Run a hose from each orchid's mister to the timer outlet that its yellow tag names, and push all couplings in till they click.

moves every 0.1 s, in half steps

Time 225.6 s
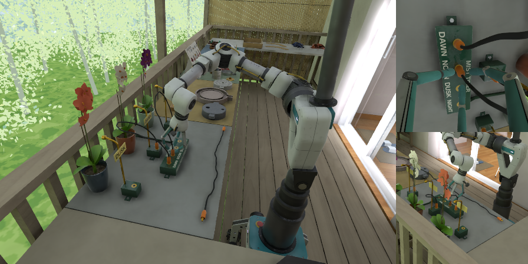C533 R476670471480596518431473567034t500476699i520512699m479512699e535571530

R511478489
R520460480
R531438467498502500500
R542422455494504499500e511462493
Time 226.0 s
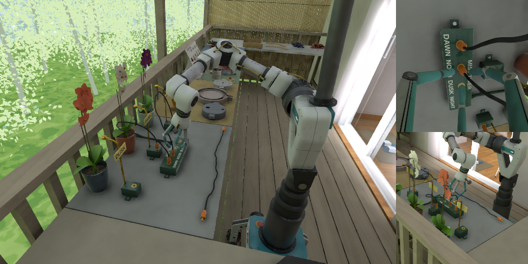C533 R479664468480596518431473567034t500476699i520512699m479512699e536568529

R548418443485510494500e514464499
R549424432475516491500
R548438425464524486500
R546454421456532485500
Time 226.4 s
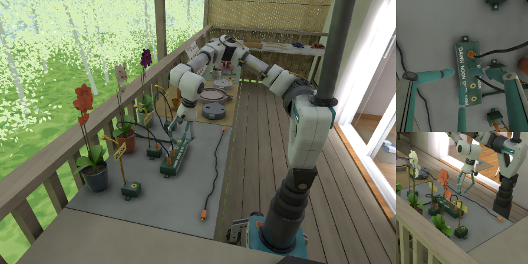C533 R487651457485599507437485576034t500476699i520512699m479512699e538563530

R546470417450534481500
R545486413448536481500
R547500411446536482500
R548512406446536482500
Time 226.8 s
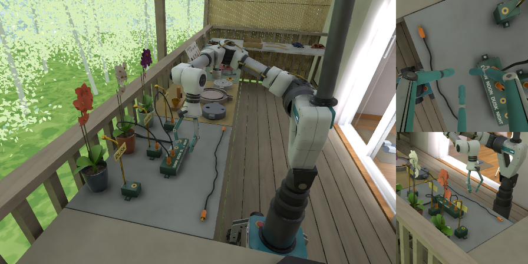C533 R496648440494598479455517588034t500476699i520512699m479512699e539570535

R550524406446536482500e506572538
R550536406448536481500e506576534
R552548406448536481500e508584535
R552560406446536482500e507594529
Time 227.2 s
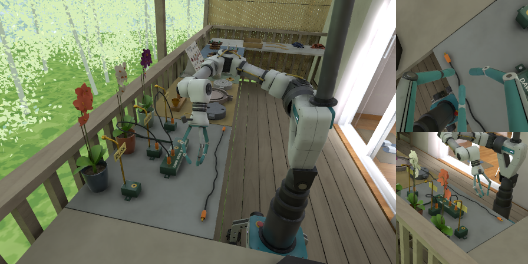C533 R505653422497586450478548585034t500476699i520512699m479512699e539582541

R551570410448536481500
R546578417452532483500
R536580426460528486500
R528584439469522489500
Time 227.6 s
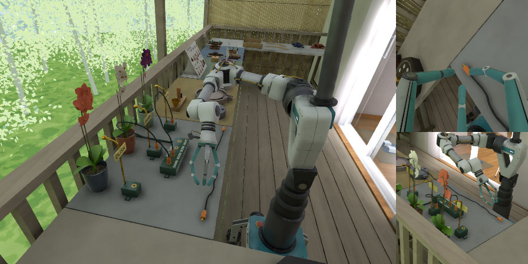C533 R512665406493569428500572569034t500476699i520512699m479512699e539598542

R517578452477516494500
R506574465485510496500
R501560476490506499500
R500544484
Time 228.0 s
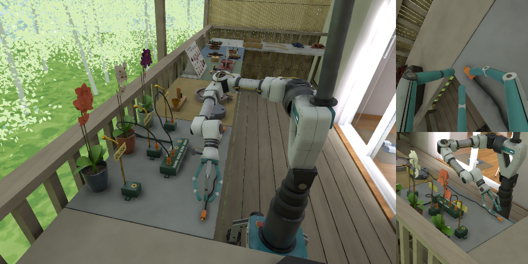C533 R514678399489561421508579560034t500476699i520512699m479512699e538610540

R501526490498502500500
hold
hold
R502498498500500500500
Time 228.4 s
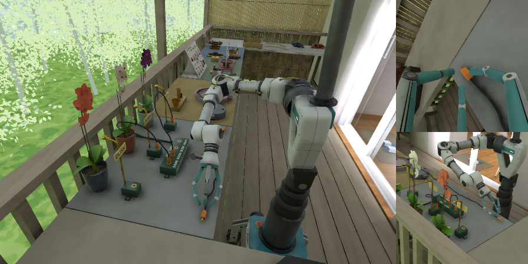C533 R514681398489560421508580559034t500476699i520512699m479512699e538613539

R502498498
Re502500502
hold
hold
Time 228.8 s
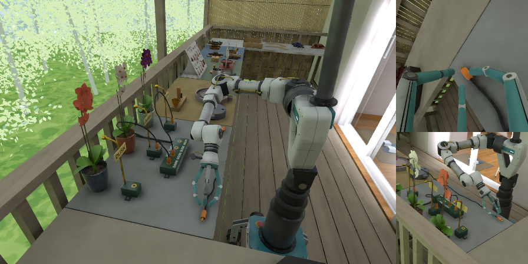C533 R513681398489560421508580559034t500476699i520512699m479512699e538612539

hold
R502506498t500504500i496498500m504498500
R504516498500502500500
R506528495500504500500t500504500i496498500m504498500
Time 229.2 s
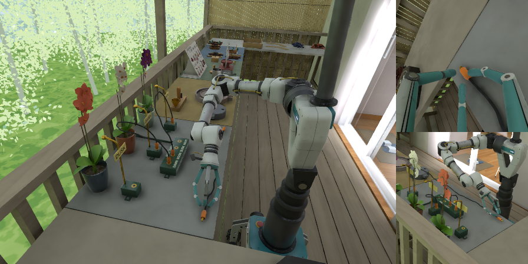C533 R514683398488560421509580559027t500480699i517510699m483510699e538613538

R506534495t500503500i496498499m504498499
R506532495500504500500t500508498i489494497m510494497
R504528498t500503500i498499500m503498500
R504518498t500503501i498499501m502499501
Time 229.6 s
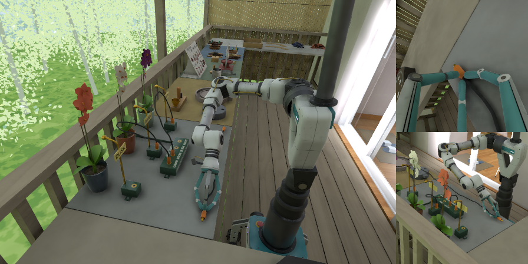C533 R514688397487559421510580559013t500486699i511506698m489506698e537616537

R504512498t500501502i499499502m500500502
R504508498t500504501m503498501
Rt500501500i496498500m504498500
R502506498t500500499i495497500m504498500
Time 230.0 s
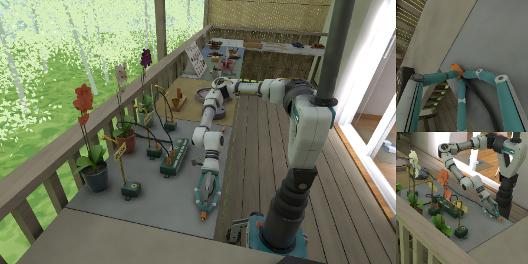C533 R514689397487559421510581558010t500486700i508504700m491505700e538617537

Rm505498500
Ri495498500
Rt500501500i494498500m507499500
Ri493498499m507499499
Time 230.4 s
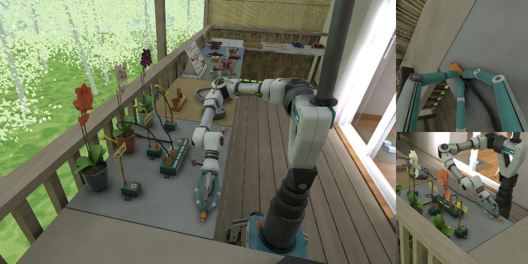C533 R514690398487559421510580559008t500484700i507502701m491502701e538617537

R502498496i492498499m508498499
R502492496t500505499i491498497m509498497
R502486496t500509497i486495494m515495494
R504476496t500510497i484493493m517494493
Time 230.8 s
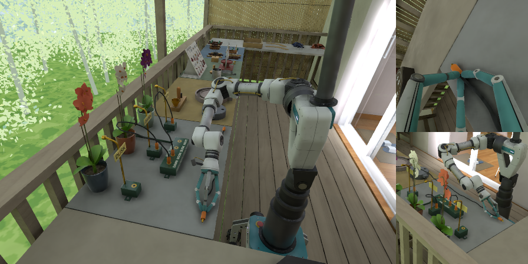C533 R514689397487560421510580559005t500488699i507501701m492501701e538616537

R504468498t500506498i485495494m515495494e499476506
R504458498e499470506
R502452498i485495494
R504448498t500504498i483494493m517495493
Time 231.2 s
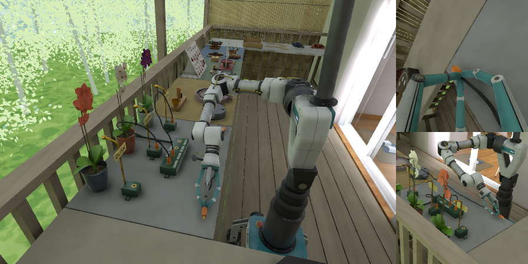C533 R514682398487560421510580559003t500491698i507500701m492500701e537611538

R504446498t500503499i485495494m514496494
R504460496
hold
Rm515496495
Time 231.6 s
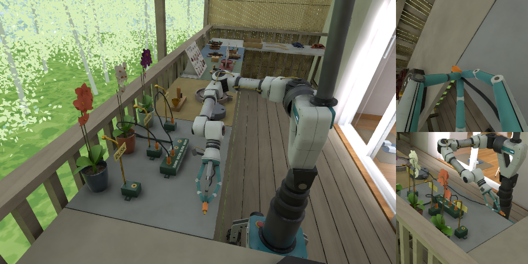C533 R514676397487560421510580559003t500491698i507500701m492500701e537607539

hold
hold
R496490498504496504500
R486480501509492505500
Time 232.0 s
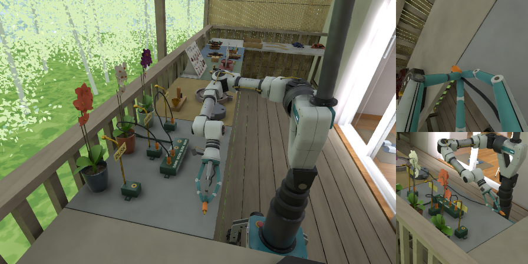C533 R513675398487560421509580560003t500491698i507500701m492500701e537607539

R472462503515482510500
R460446504524474514500
R447430508530464519500
R439418508535458523500
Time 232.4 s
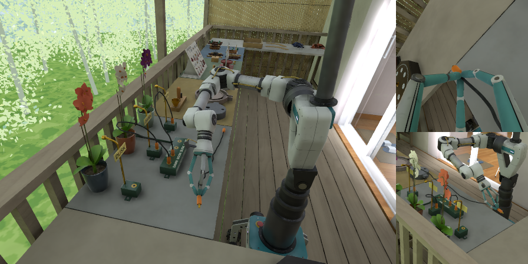C533 R506666400494570429491570571003t500491698i507500701m492500701e534601536

R437412509537456524500
R435410509539454524500e467420439
R433420509539454524500e469420431
R431432509539454524500
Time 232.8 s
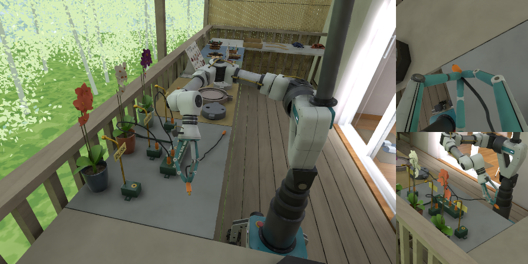C533 R494653403500584446461549578003t500491698i507500701m492500701e529588526

R427452512539454526500
R423466512539454526500
R419482515539456526500
R417490515539456526500
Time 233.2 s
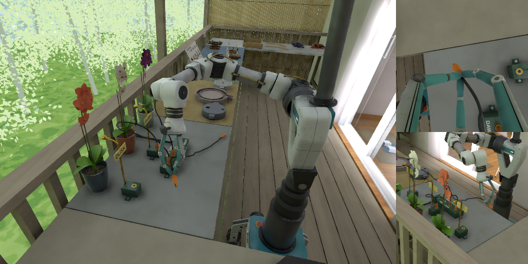C533 R480648407499594467434524571003t500491698i507500701m492500701e524579511

R417496515539456526500
R419496513539454526500
R419498513539454526500
R421500514541454526500
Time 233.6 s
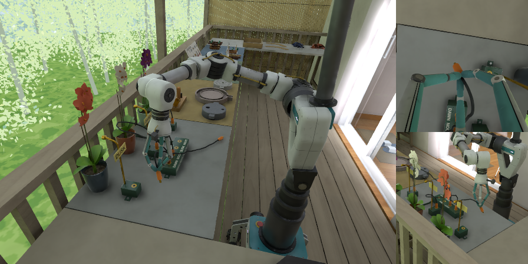C533 R465648411490599488415498553003t500491698i507500701m492500701e522574496

R423504514539454526500
R425508514539454526500
R427516514539456526500
R431524513539458526500
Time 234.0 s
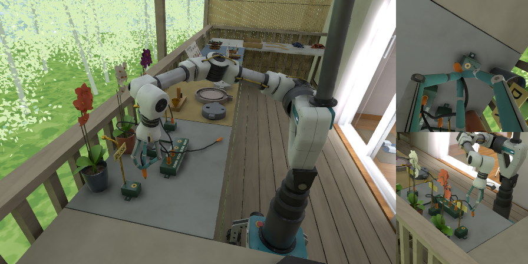C533 R451651415476597507406475524003t500491698i507500701m492500701e521572483

R439532512535460522500
R449538509528466519500
R465540508520476514500
R478538502513486511500
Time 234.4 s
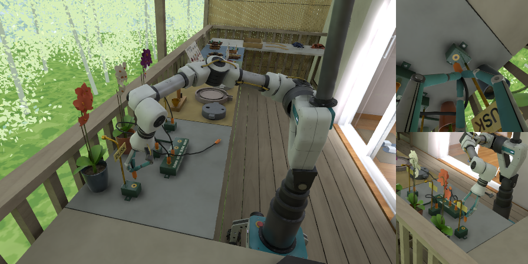C533 R441656418465592516407464503003t500491698i507500701m492500701e521574476

R492530501507492505500
R498522500
Re500504496
hold
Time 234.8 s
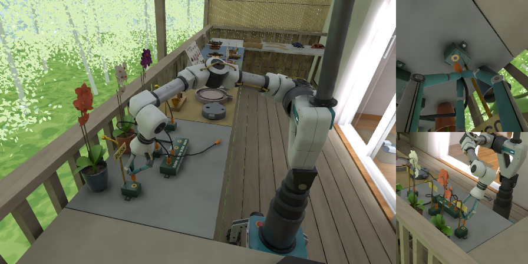C533 R440661418462591517407462498003t500491698i507500701m492500701e520576476

hold
hold
hold
hold
hold
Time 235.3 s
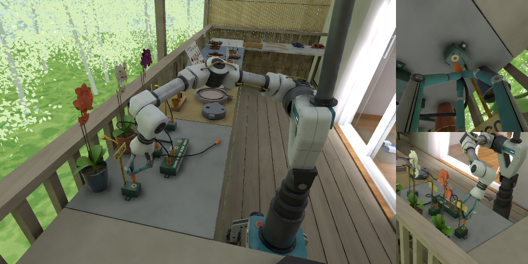C533 R440661418462591517407462498003t500491698i507500701m492500701e521575475

R503508494
R503518492
R503524490
R501520494
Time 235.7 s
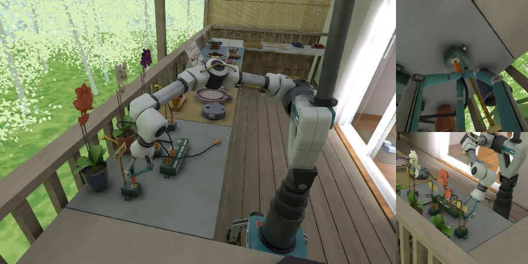C533 R440664417462591517407462498003t500491698i507500701m492500701e520577474

R500514500
R498510502
R498508504
R498506502
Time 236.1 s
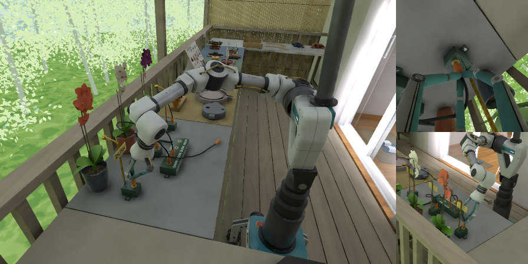C533 R439666418462591517407462498003t500491698i507500701m492500701e520578474

R500506502497500494500
R500508502495500488500
R502510502492500483500
R500514502490500479500
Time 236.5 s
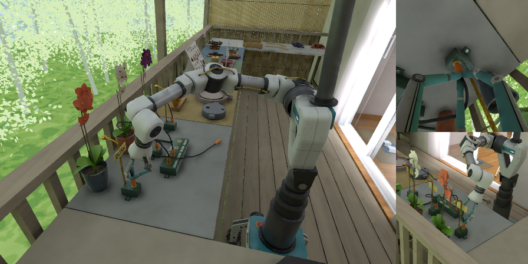C533 R440668418469594514405468500003t500492698i507501701m492501701e519581475

R502514500492500479500
R500516500492500483500
hold
hold
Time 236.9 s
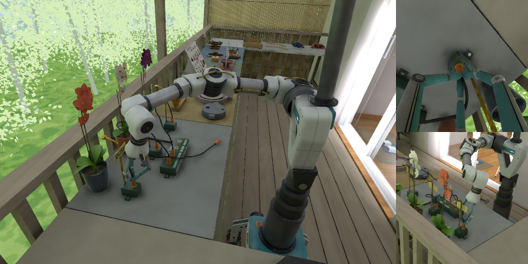C533 R440669418477597510403477501003t500492698i507501701m492501701e519585474

R504510498
hold
hold
R502516498
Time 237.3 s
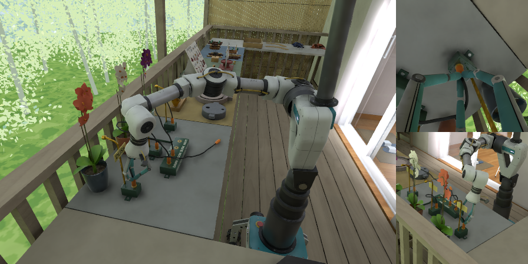C533 R440669418477597510403477501003t500492698i507501701m492501701e519585474

R504520500
R504524500
R504528500
R502532498
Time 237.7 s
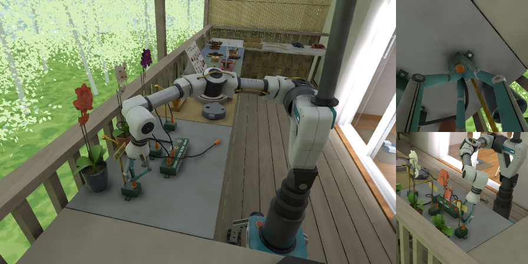C533 R440669418477597509403476501002t500492697i507501700m492501700e519586474

R502534498
R504534498
R506534497
hold
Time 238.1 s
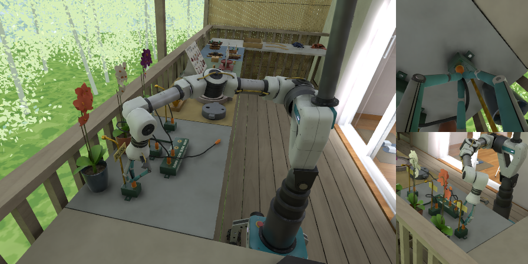C533 R440671418476597509403476501002t500494697i507503700m491503700e519587474

Ri486493495
R504522500
R502512500
R502502500
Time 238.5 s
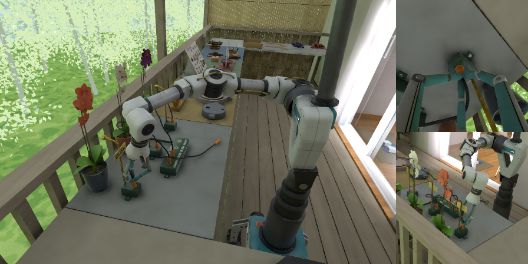C533 R440671418477597510403476501002t500493697i507503700m492503700e519587474

R502494500
R504492498502500502500
R504492498505500506500
R506494497
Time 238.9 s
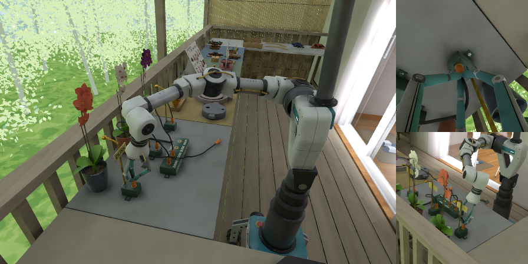C533 R440670418475596511403475501003t500492698i507501701m492501701e519585474

hold
Rt500503499i484494494m516494494
Rt500504499i482493493m517493493
Rt500505498i481492492m519493492
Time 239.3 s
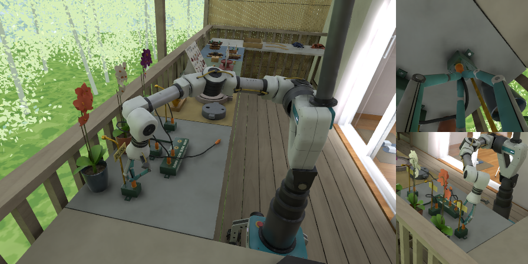C533 R440670418475596512403474501003t500492698i507501701m492501701e519585474

Rt500506497i479491491m520492491
Rt500507497m521492491
Rt500503499i484494493m515495493
Rt500493501i499502497m502503497
Rt500485502i511509498m490509498
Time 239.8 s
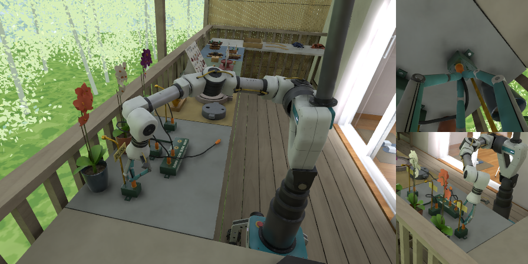C533 R440670418475596512403474501003t500492697i507501701m491501700e519585474

Rt500484503i514511499m488511499
Ri513509500m487511500
Rt500497501i505504501m490508501
Ri501500500m492506501
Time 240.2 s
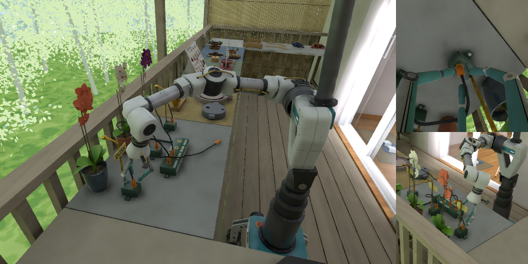C533 R440669418475596512403474501034t500476700i521512699m481511699e519584474

Ri499499500
R504494498
R506490497m497503500
R517472492m498503500
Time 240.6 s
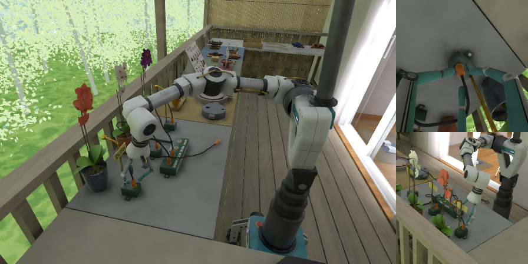C533 R440669418475596512403475501037t500476700i521512699m477513699e519584474

R529452489m499502500
R545432485500504502500m500502501
R557422488503510506500m500501501
R565426503505522510500m501500500
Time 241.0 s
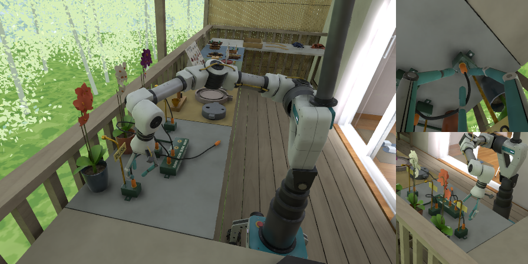C533 R447659416474596512404473503037t500476700i520512699m477515700e520576477

R566440519508534515500m503497500
R566460539508546519500
R564474550510554523500m502498500
R560482558511560525500
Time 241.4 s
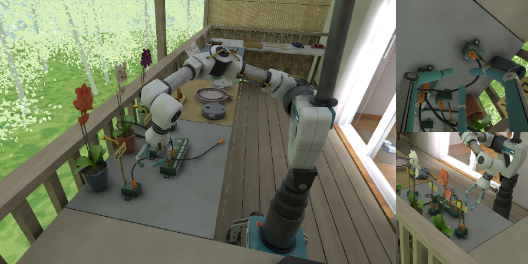C533 R457650422467591524411462524035t500476700i520512699m479512700e524564481

R561484560513562527500e521450492
R559486560513562527500
R559486560513562527500
R559488560511562527500
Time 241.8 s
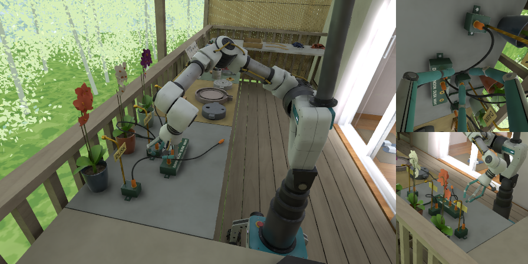C533 R467648434465583543433446550035t500476700i520512699m479512700e527556480

R557492562511562527500
R559496562513562527500
R559500564513562527500
R559504564513562527500
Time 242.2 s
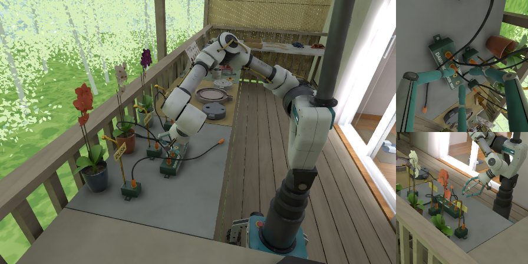C533 R476646446470576558461435565035t500476700i520512699m479512700e529553478

R557506566513562527500
R557508568513562527500
R557508568511560527500e496506504
R557508568511560527500e497504510
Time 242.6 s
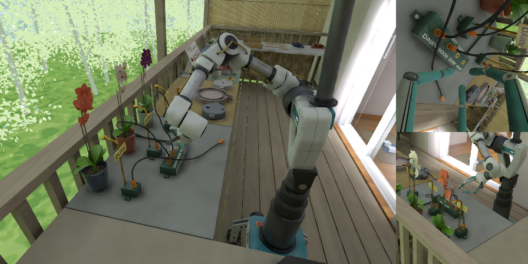C533 R489647460485566574502426567035t500476700i520512699m479512700e529553478

R558506570511560527500
R557506568513562527500
R556508571513562527500
R556510571513562527500
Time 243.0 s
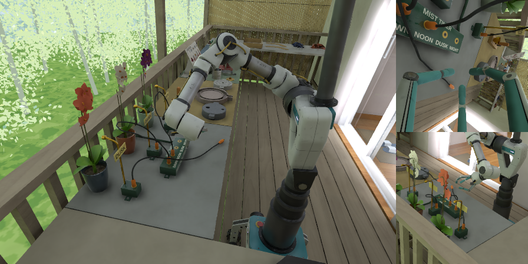C533 R500648473503560580537425554035t500476700i520512699m479512700e528554482

R556512573511562527500
R556516573511562527500
R556518573511562527500
R556520573513562527500e504506560
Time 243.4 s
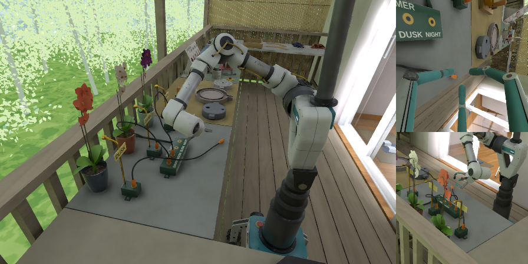C533 R511651486524556579566431530035t500476700i520512699m479512700e528555491

R556520573513562527500
R556520573513560527500
R554520575511560527500
R554522573511558527500
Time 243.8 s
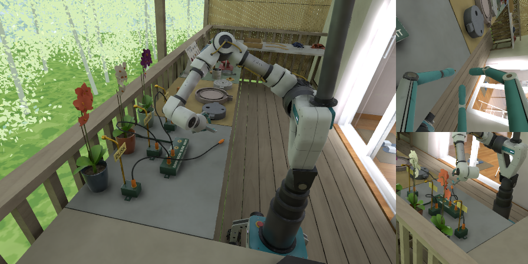C533 R522655499542556571581442497035t500476700i520512699m479512700e530555504

R551528567511556525500e523522600
R544540554510548521500e516542595
R537554542508540517500e512562595
R527562531505532514500e505564570
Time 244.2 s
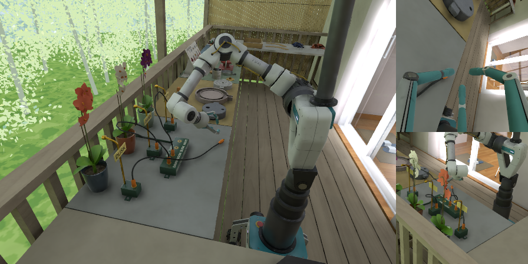C533 R530661508554559560584453471035t500476700i520512699m479512700e534561520

R522562522505524512500
R515550512505516508500e500556538
R511534505503510506500e502550534
R506518501
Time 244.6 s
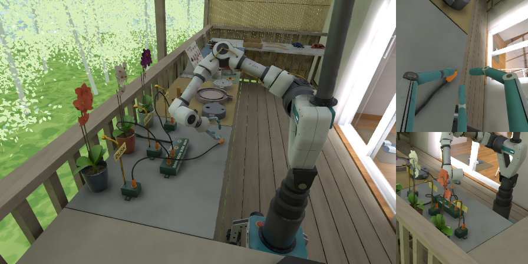C533 R534672512558561554581460457035t500476700i520512699m479512700e534571528

R504508502500504502500
R502500498
hold
hold
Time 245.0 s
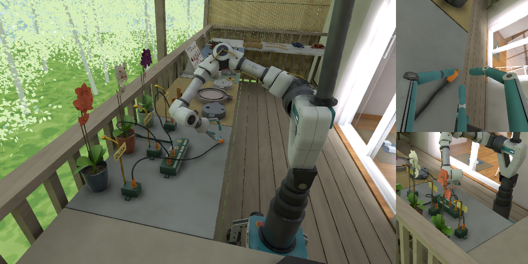C533 R534673513559562553581461456035t500476700i520512699m479512700e534572529

R504506498
R506516497
R508528497
R508534495t500504500i498499500m503498500
